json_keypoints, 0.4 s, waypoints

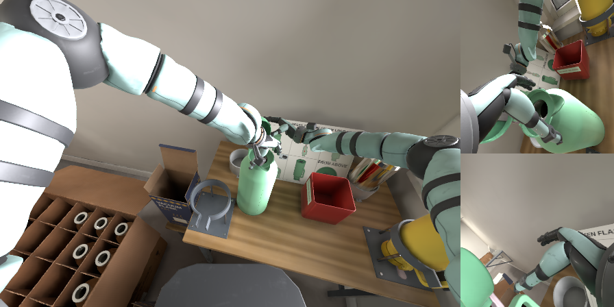R 606 -133 319, -10 99 -11, 100 10 0, 81, tips 13 -10 103, 18 89 104, 3 90 105. L 445 -112 320, 0 1 -100, -55 83 1, 81, tips 13 16 100, 18 -95 101, 4 -95 102. Base. Head 0 45. Camera 108 -2 735, 66 0 -75, 0 -100 0
{"right": {"points": [617.5, -251.8, 331.4, 556.0, -137.8, 318.6, 656.1, -128.2, 318.8], "thumb": [12.9, -10.5, 103.1], "index": [17.5, 88.9, 104.3], "middle": [3.3, 90.2, 105.4]}, "left": {"points": [445.4, -112.4, 440.2, 417.1, -69.8, 320.6, 472.6, -153.7, 319.9], "thumb": [12.9, 16.4, 100.4], "index": [17.7, -94.6, 101.0], "middle": [3.7, -94.9, 102.1]}, "base": [0.0, 0.0, 0.000], "head": [0.001, 0.786]}

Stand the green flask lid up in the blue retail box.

{"right": {"points": [617.7, -251.3, 330.7, 556.2, -137.3, 317.9, 656.3, -127.7, 318.1], "thumb": [12.7, -10.5, 103.1], "index": [17.5, 89.1, 104.6]}, "left": {"points": [446.2, -111.3, 439.4, 434.0, -61.7, 319.7, 456.4, -159.8, 319.1], "thumb": [12.6, 16.6, 100.2], "index": [18.0, -94.8, 100.7], "middle": [3.7, -95.0, 102.1]}, "base": [0.2, 0.2, 0.000]}
